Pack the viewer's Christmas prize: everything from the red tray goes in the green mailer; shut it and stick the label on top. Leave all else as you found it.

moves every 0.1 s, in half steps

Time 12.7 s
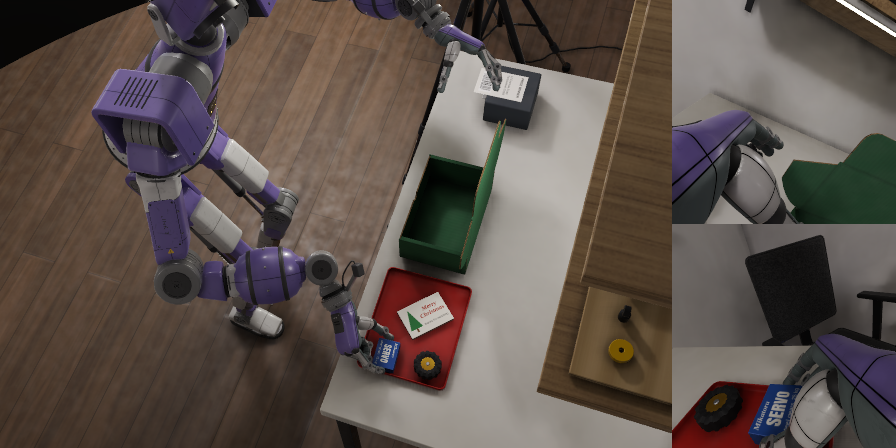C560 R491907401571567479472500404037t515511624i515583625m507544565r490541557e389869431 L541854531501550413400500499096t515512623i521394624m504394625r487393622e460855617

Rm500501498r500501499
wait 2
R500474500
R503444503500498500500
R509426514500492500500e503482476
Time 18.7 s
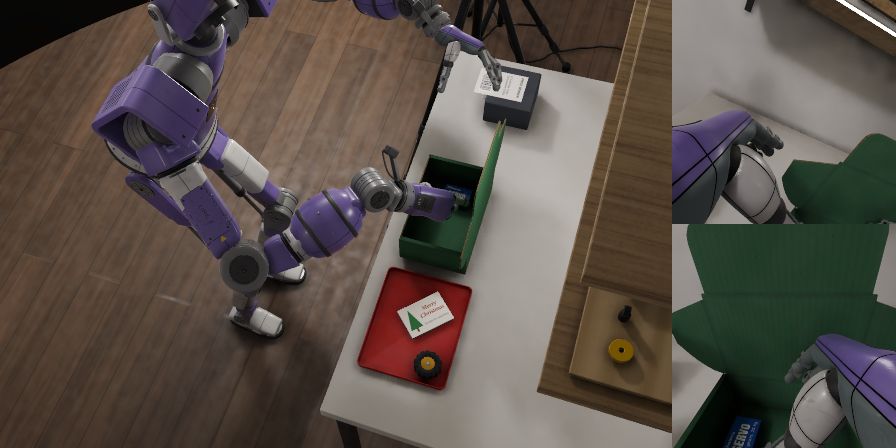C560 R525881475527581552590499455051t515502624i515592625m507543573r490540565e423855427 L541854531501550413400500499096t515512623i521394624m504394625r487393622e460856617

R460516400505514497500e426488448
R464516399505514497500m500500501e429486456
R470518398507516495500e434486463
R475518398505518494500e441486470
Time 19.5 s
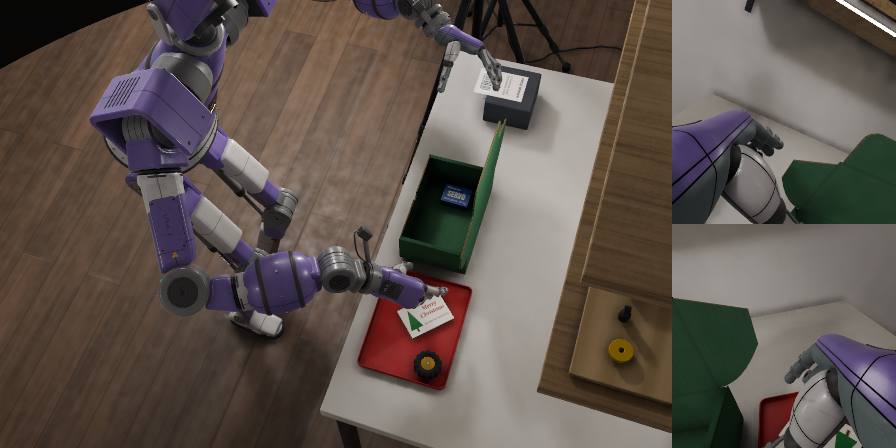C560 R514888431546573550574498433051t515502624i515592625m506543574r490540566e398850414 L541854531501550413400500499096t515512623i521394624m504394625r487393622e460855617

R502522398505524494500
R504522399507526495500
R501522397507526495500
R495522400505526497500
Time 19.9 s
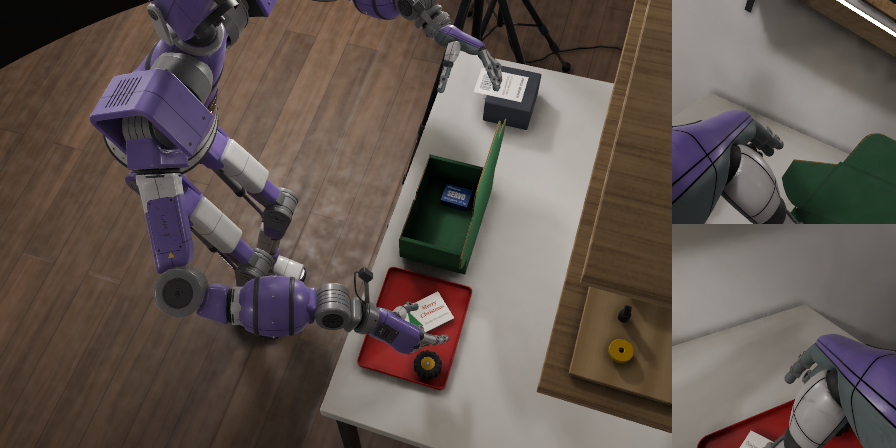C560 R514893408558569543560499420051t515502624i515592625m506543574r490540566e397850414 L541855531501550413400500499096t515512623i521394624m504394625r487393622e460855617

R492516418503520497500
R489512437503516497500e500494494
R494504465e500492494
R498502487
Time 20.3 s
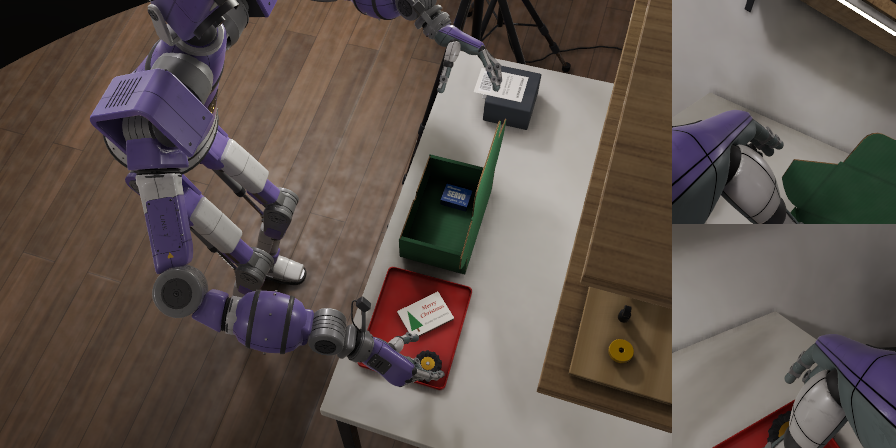C560 R512895394564567538551500414051t515502624i515592625m506543574r490540566e397849413 L541855531501550413400500499096t515512623i521394624m504394625r487393622e460856617

hold
hold
R500518503i499499500
R500538503t501505500i500495500m500500499
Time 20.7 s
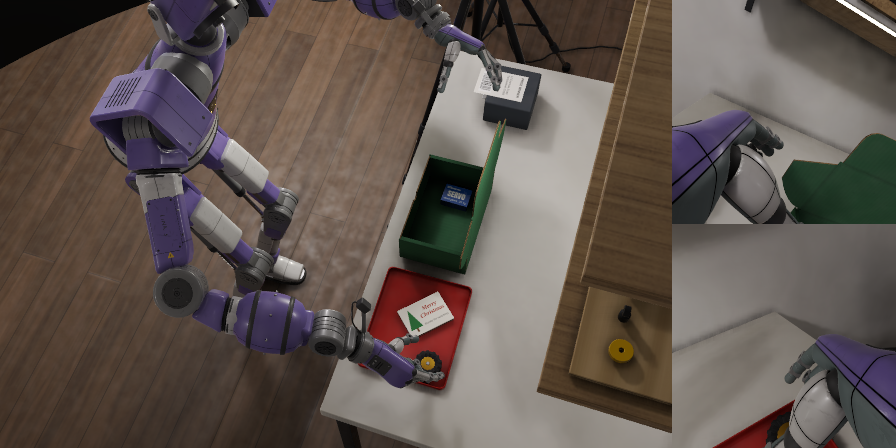C560 R512897394564567538551500414051t515502624i515592625m506543574r490540566e397849413 L541854531501550413400500499096t515512623i521394624m504394625r487393622e460855617

R500544503t500501500i500498500m500501500
R500542503t500505500i500496500m500500499
R500536503t500499500i500502500m500500501
R499528501
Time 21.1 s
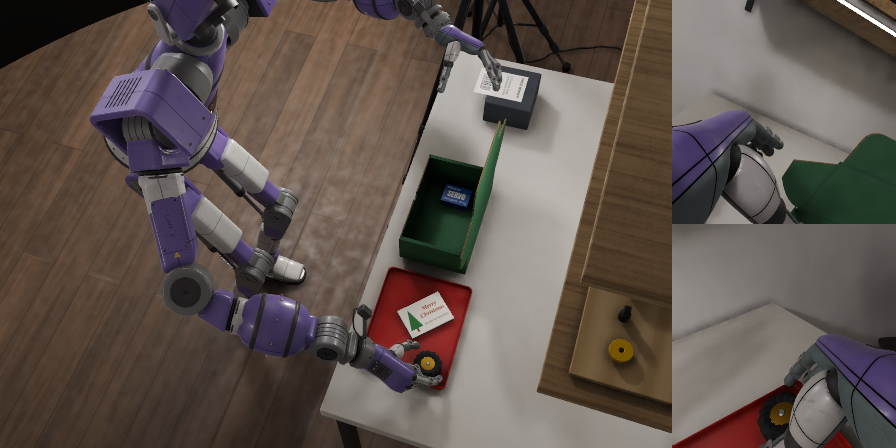C560 R512906394564567538551500414046t515505624i515589625m506543574r490540566e400853416 L541855531501550413400500499096t515512623i521394624m504394625r487393622e460855617

R500514500i500502500
R500506500
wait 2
Rt500502500i500497500
Rt500504500i500495500
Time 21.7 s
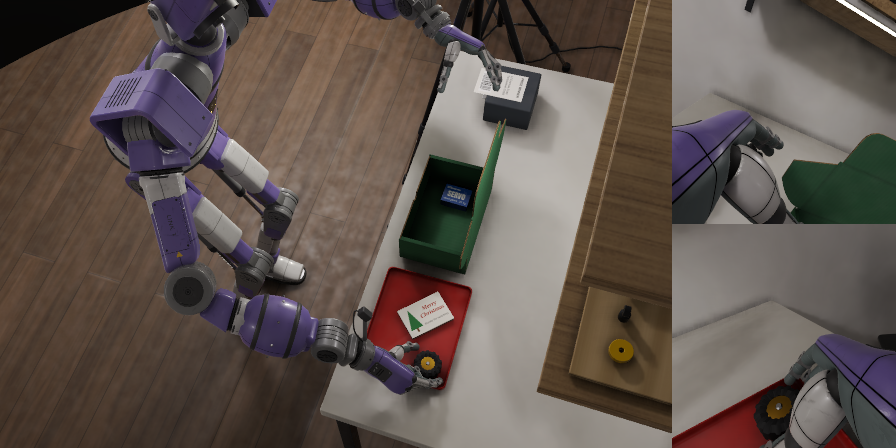C560 R512907394564567538551500414047t515504624i515589625m506543575r490540566e400853416 L541854531501550413400500499096t515512623i521394624m504394625r487393622e460855617

Rt500504500
Rt500504500i500495500
Rt500504500i500495500
Rt500504500i500495500
Rt500504500i500495500
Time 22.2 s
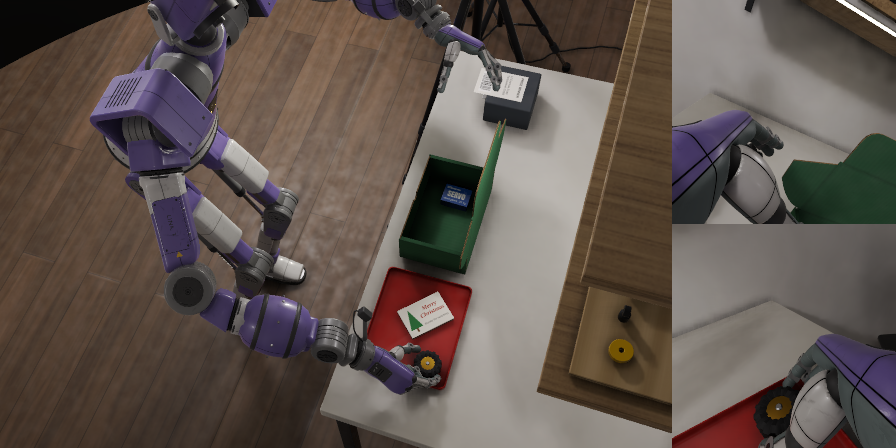C560 R512907394564567538551500414038t515510624i515582625m506543575r490540566e400853416 L541854531501550413400500499096t515512623i521394624m504394625r487393622e460855617

Rt500504500i500495500
Rt500499500i500499500
Rt500505500i500495500m500500499
Rt501511499i501490499m500500497r500500497
Rt501515498i501486498
Rm500500497r500500497
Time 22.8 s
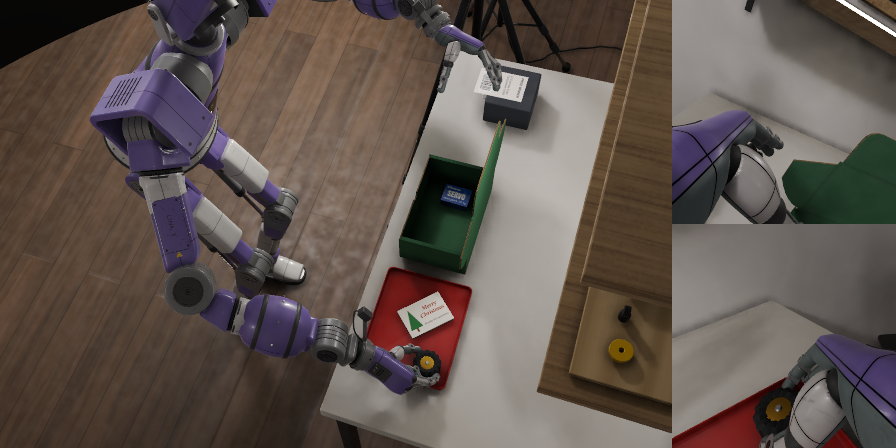C560 R512907394564567538551500414034t515512624i515579625m506543572r490540563e400853416 L541854531501550413400500499096t515512623i521394624m504394625r487393622e460855617

Rt500516498i501484498m500500497r500500497
Rm500500497
Rm500500497r500500497
Rm500500497r500501497
R500496500
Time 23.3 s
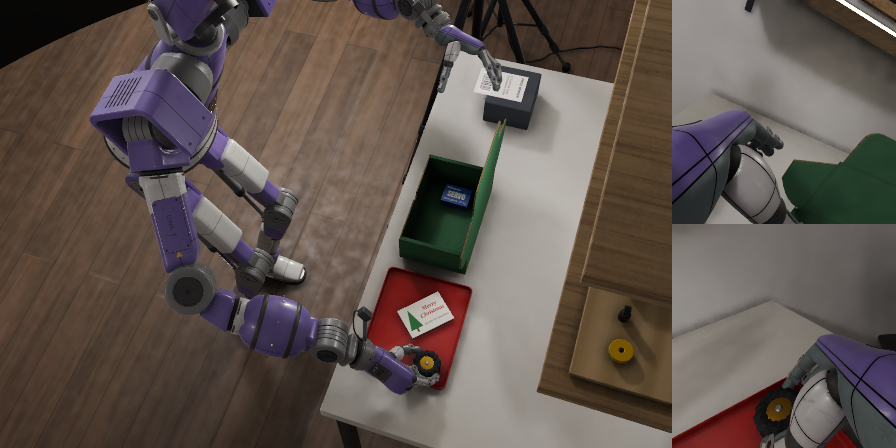C560 R512907394564567538551500414034t515512624i515579625m506544568r490540559e400853416 L541854531501550413400500499096t515512623i521394624m504394625r487393622e460855617

R500472500t502516499m500500497r500501498
R500446503
R500430516499498501500m500500497r500501498
R498426536497492503500
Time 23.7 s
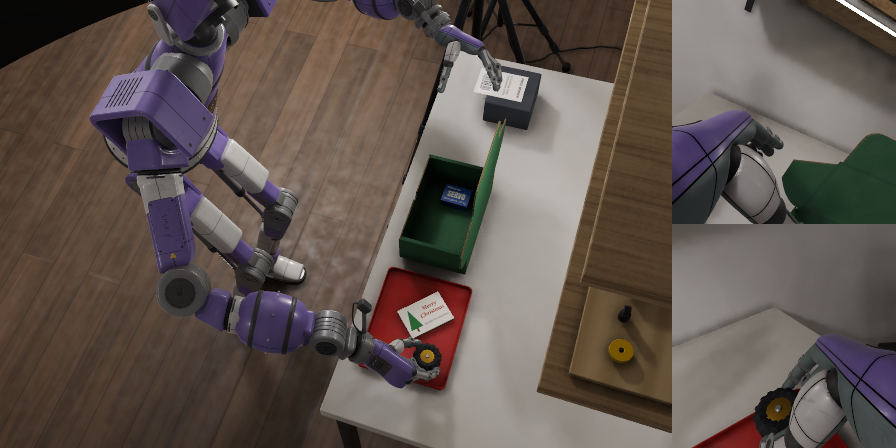C560 R512897396564567538551500414034t515512625i515579625m506544565r490542557e397851415 L541854531501550413400500499096t515512623i521394624m504394625r487393622e460855617

R497438561496486504500
R497454582493482505500t501515498m500501499r500501500e489484488
R498464597492478506500
R501468599493476507500
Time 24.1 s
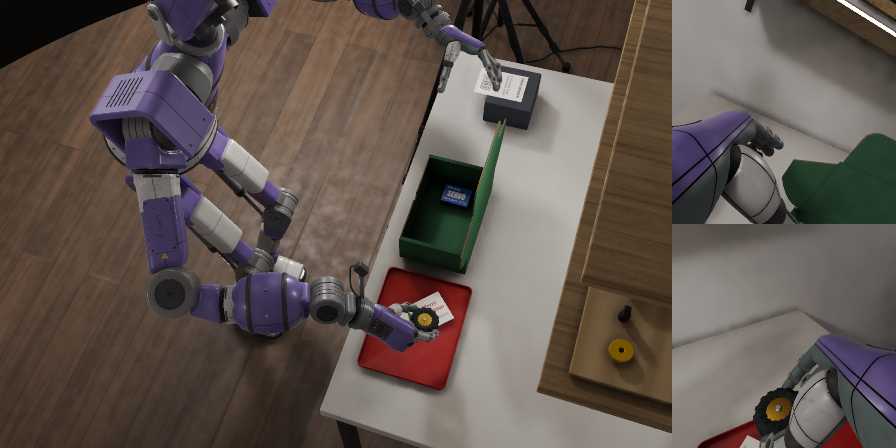C560 R511886413556572542562498421035t515512625i515579625m506544563r490543556e394848412 L541855531501550413400500499096t515512623i521394624m504394625r487393622e460856617

R505472597493476507500
R509476601492476506500
R518484604492476506500
R523486601492478506500
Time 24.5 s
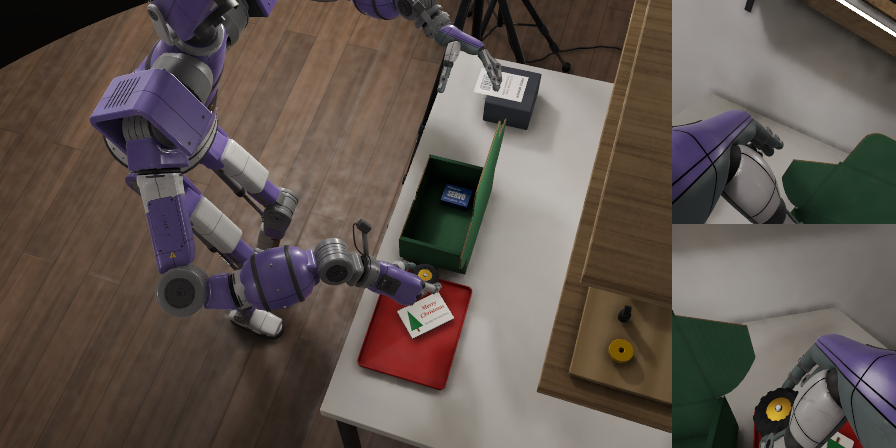C560 R513882434544577546575497433035t515512624i515579625m506545563r490543556e400849414 L541854531501550413400500499096t515512623i521394624m504394625r487393622e460856617

R527492599493478507500e558510522
R532496597493478507500e564508524
R534498597492478506500e569510531
R537500600492478506500e572510539
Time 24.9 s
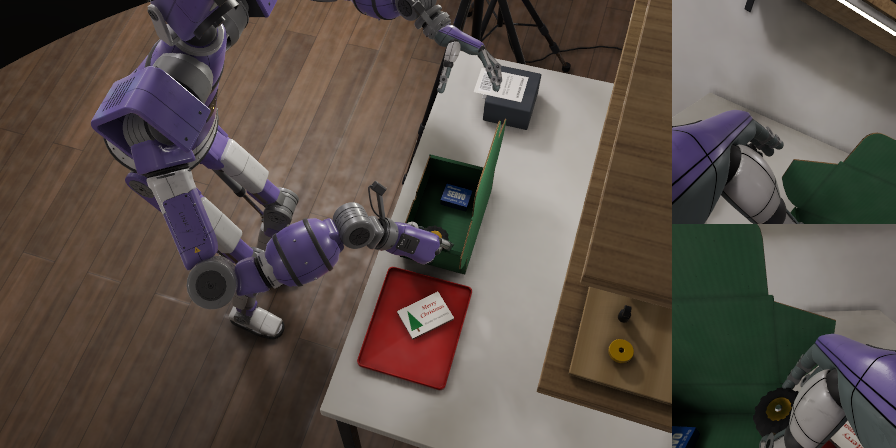C560 R520881456532582548585498447035t515512624i515579625m506545563r490543556e414852419 L541855531501550413400500499096t515512623i521394624m504394625r487393622e460856617

R537500594492478506500e571504544
R536500593492480506500e569500545
R529500582493482505500t500515498
R522500560496486504500
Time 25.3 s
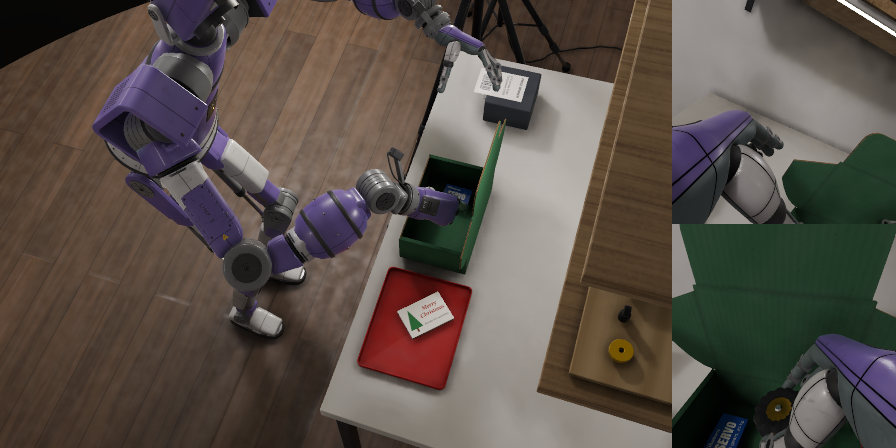C560 R528881476521586547592499461035t515512624i515579625m506545563r490543556e428852429 L541855531501550413400500499096t515512623i521394624m504394625r487393622e460856617

R510500531
hold
R500500500
hold
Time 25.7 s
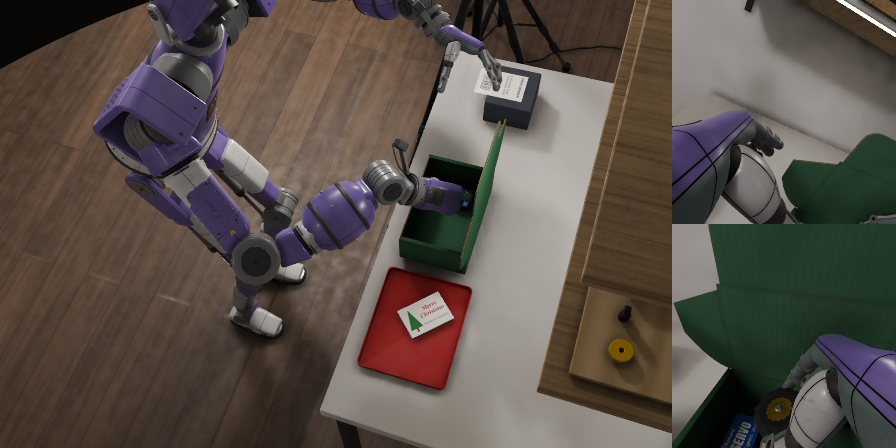C560 R529881480518586547593500463035t515512624i515579625m506545563r490543556e431852431 L541854531501550413400500499096t515512623i521394624m504394625r487393622e460856617

R501504499
R500528500
R500558503
R500580506
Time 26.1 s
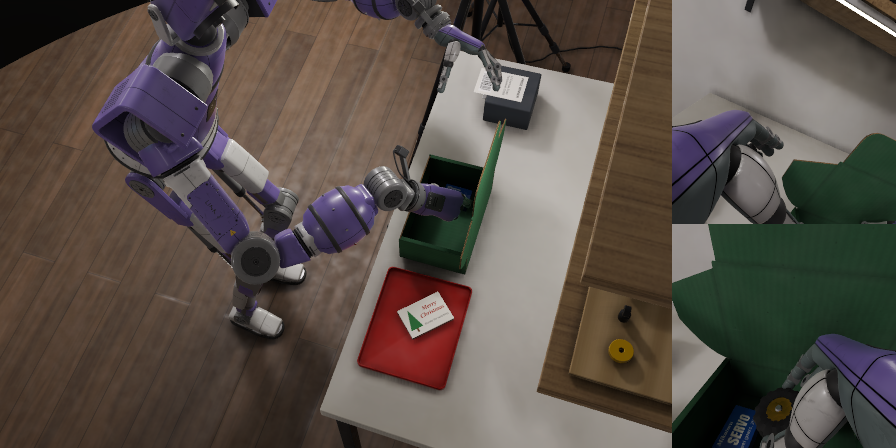C560 R529890480518586547593500463035t515512624i515579625m506545563r490543556e430855432 L541854531501550413400500499096t515512623i521394624m504394625r487393622e460856617

R502586507499500499500
R502572504
R500556500e497512513
R498540496500500500500e496506504
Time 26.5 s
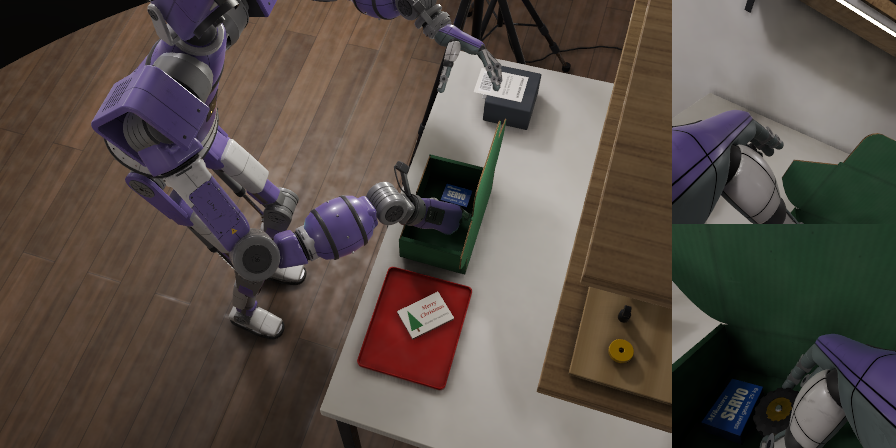C560 R530904481519587547593500463035t515512624i515579625m506545563r490543556e429860437 L541854531501550413400500499096t515512623i521394624m504394625r487393622e460855617

R498528493
R497516495
hold
hold
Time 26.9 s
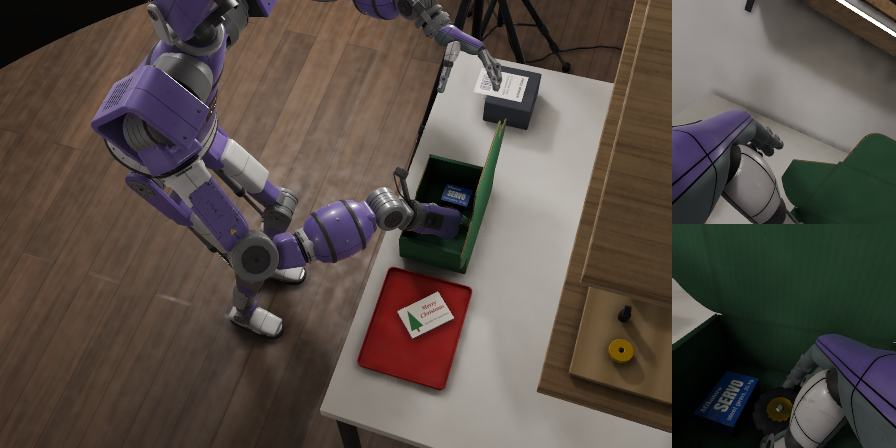C560 R529907480519586547593500463035t515512624i515579625m506545563r490543556e428860437 L541854531501550413400500499096t515512623i521394624m504394625r487393622e460856617

hold
Rt500508499i501492499
R500500500t501500500i500499500
Rt500499500i500501500
R501492501t500499500i500502500
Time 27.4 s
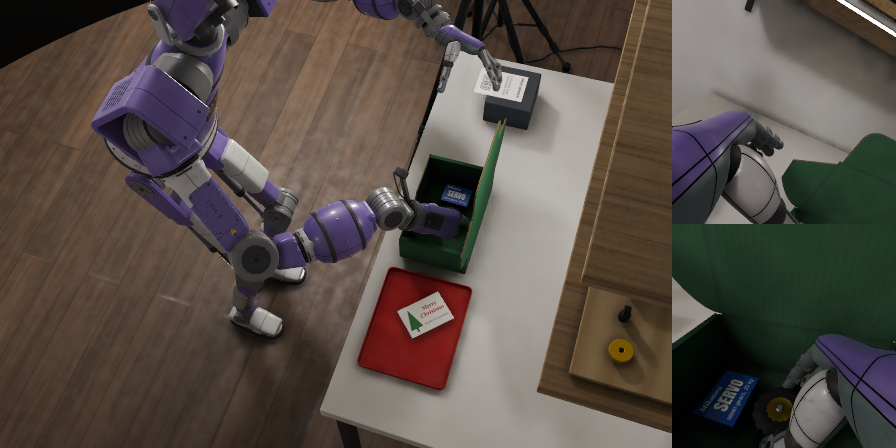C560 R529907480518587547593500463036t515511624i515580625m506545563r490543556e428860437 L541855531501550413400500499096t515512623i521394624m504394625r487393622e460856617

R501468501t500498500i500502500
R500442500t500497500i500502500
R500422500t500492500i500508500m500499504r500499504
R500412500t500494500i500508500m500498507r500498506
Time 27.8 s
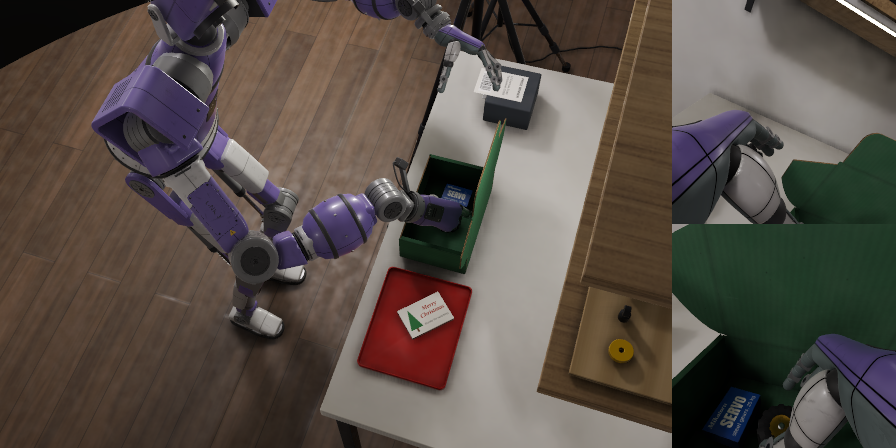C560 R529896480519587546593500463042t515507624i515584626m506544564r490543557e429858434 L541854531501550413400500499096t515512623i521394624m504394625r487393622e460856617

R497408492500502500500m500499508r500497507e510466474
R487416481500508500500m500500506r500499505e501468469
R470448452503518500500m500501504r500500504
R456488426503528500500m500501503
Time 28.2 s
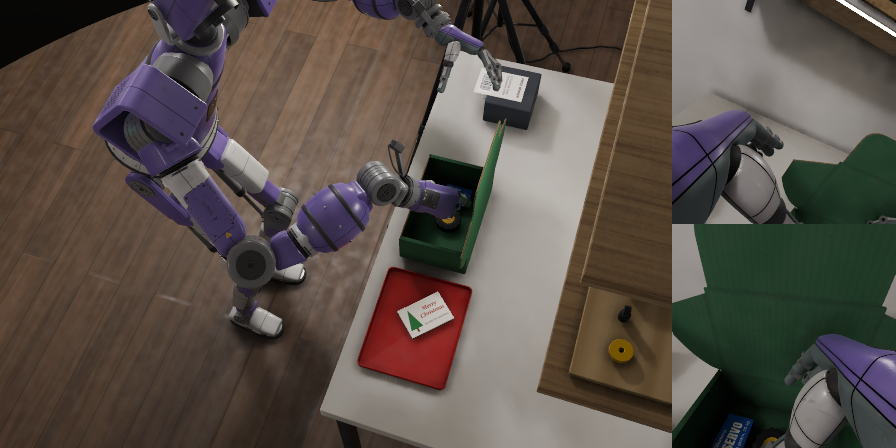C560 R526879475522586545590500457049t515503624i515590626m506543572r490540564e427852428 L541855531501550413400500499096t515512623i521394624m504394625r487393622e460855617

R455508409501534499500
R460516409501534499500
R469522408503534500500e444502472
R476528407503534500500e450500478
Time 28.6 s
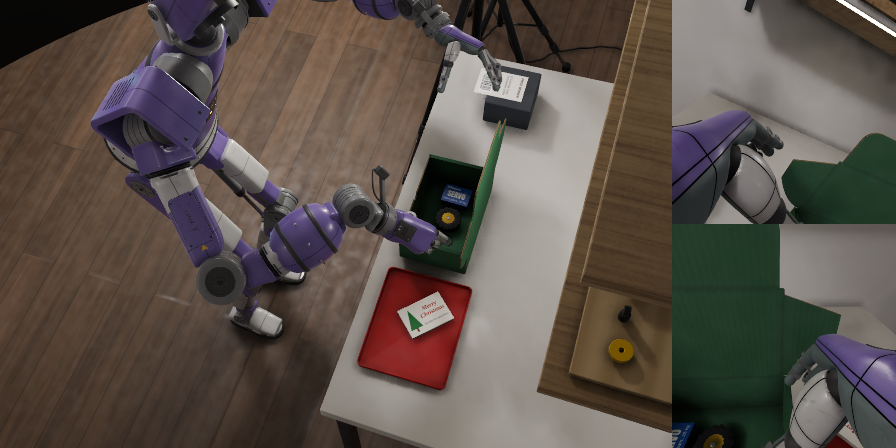C560 R517882455534585539576500435049t515503624i515590626m506544574r490541566e414854421 L541855531501550413400500499096t515512623i521394624m504394625r487393622e460856617

R483534405501534499500e458502484
R490538406503534497500e465504491
R494542407503532497500
R495542412501530499500
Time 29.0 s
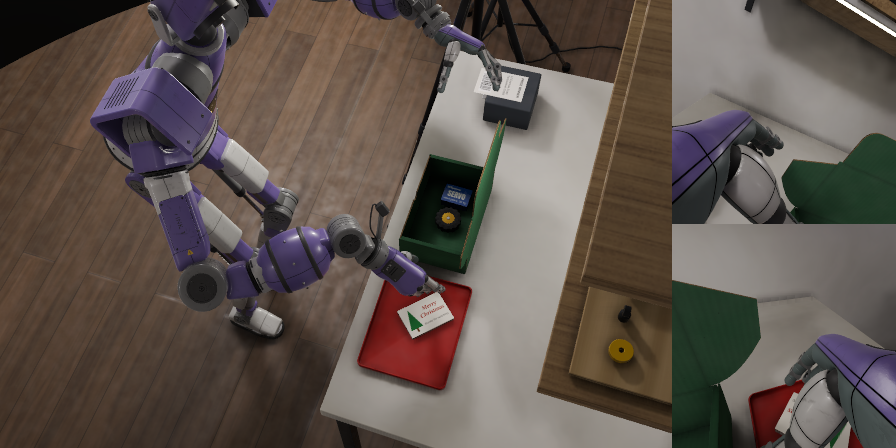C560 R514890434545584531557500418049t515503624i515590626m506544574r490541566e406855419 L541854531501550413400500499096t515512623i521394624m504394625r487393622e460856617

R490538430501526499500
R487530448501522499500
R491516474
hold
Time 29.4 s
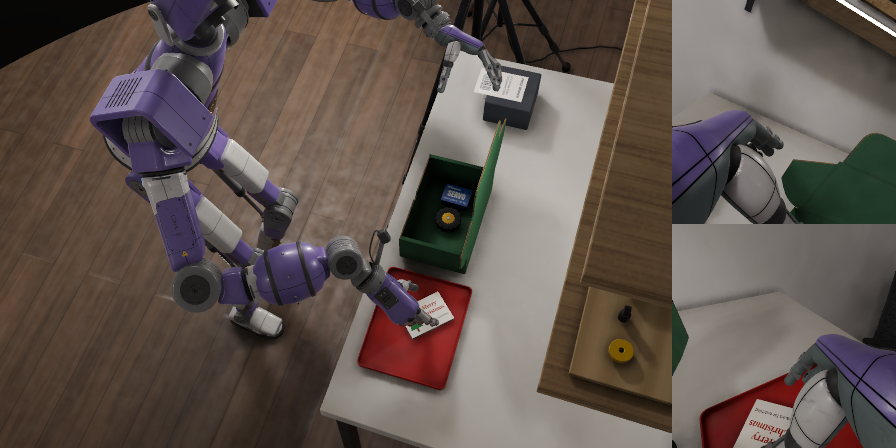C560 R512896422550583525545501410049t515503624i515590626m506544574r490541566e402856419 L541854531501550413400500499096t515512623i521394624m504394625r487393622e460856617

R500502500
hold
R499504501t500497500i500503500
R500524503t500494500i500507500
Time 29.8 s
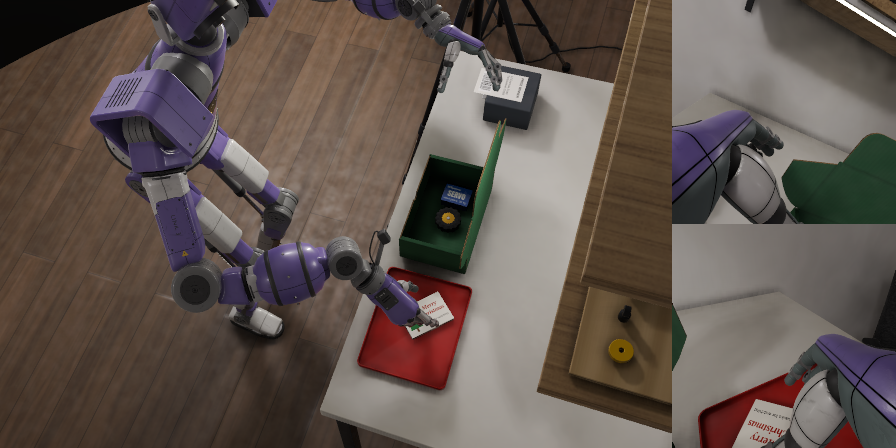C560 R512897422550583525545501410050t515503624i515590626m506544574r490541566e402857420 L541854531501550413400500499096t515512623i521394624m504394625r487393622e460856617

R502546504
R503548503
R501538501e502510510
R500532500e500506506
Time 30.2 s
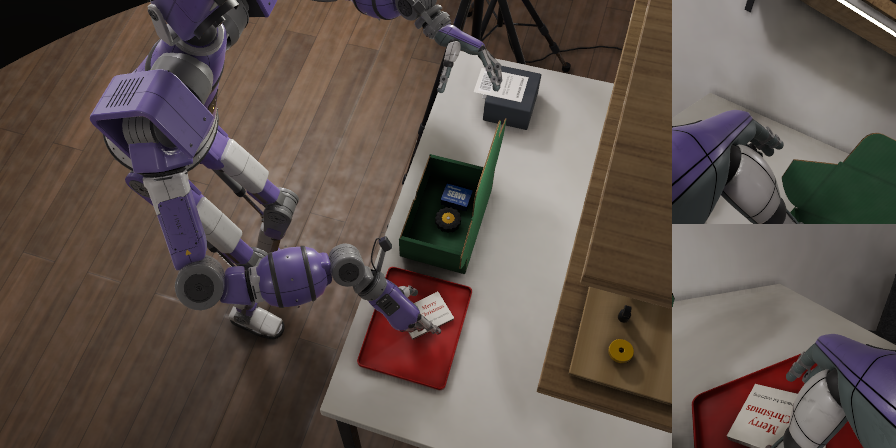C560 R513906423549583525545501411059t515497624i514597625m506544574r490541566e403860423 L541855531501550413400500499096t515512623i521394624m504394625r487393622e460856617

R500524500e500506506
R499514501
hold
hold
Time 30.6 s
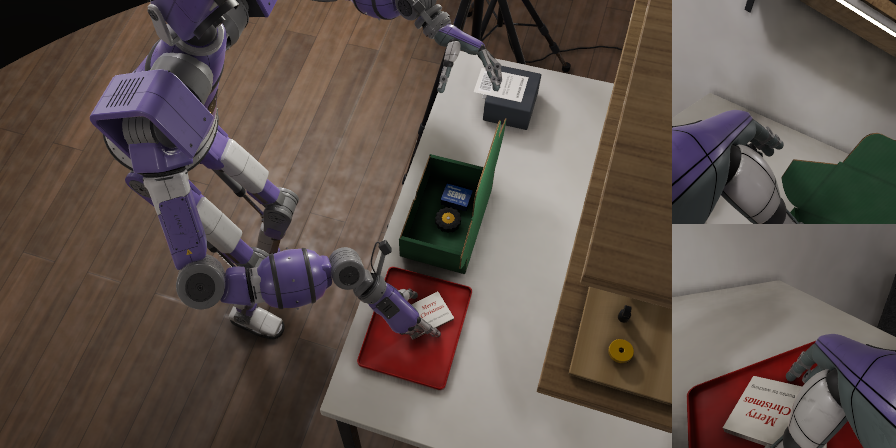C560 R513909423550583525545500411056t516499624i515596625m506544574r490541566e403861423 L541854531501550413400500499096t515512623i521394624m504394625r487393622e460856617

hold
Rt500506500i500495500
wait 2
Rt499506500i500495500
Rt499506500i500495500
Rt499506500i500494500
Rt499506500i500494500
Rt499505500i500494500
Rt499502500i500498500
Rt499506500i500494500m500500499r500500499
Rt499511500i500489500m500500497r500500497
Rt499513500i500487500
